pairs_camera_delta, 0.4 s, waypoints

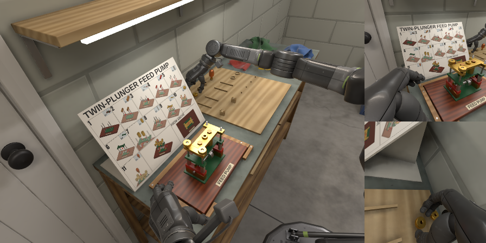R 65 -147 1038, 8 75 65, -97 21 -13, 34, tips 15 22 124, 24 72 125, 7 72 126, -10 40 66, -21 39 59. L 10 187 484, 36 22 91, 74 52 -42, 96, tips 15 12 123, 21 -106 124, 4 -106 125, -13 -107 122, -28 -104 102. Base. Camera 610, -8 -75 -65

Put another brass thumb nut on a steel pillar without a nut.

R: position x=+1 y=+7 z=+7 rotation rx=+0.0 ry=+0.0 rz=+0.0 grip=+1 thumb thumb_x=-1 thumb_y=+0 thumb_z=+0 middle middle_x=+0 middle_y=+0 middle_z=+0 ring ring_x=+0 ring_y=+0 ring_z=+0 little little_x=+0 little_y=+0 little_z=+0 | L: position x=+0 y=+0 z=+0 | base forward=+0 left=+0 turn_left=+0.0
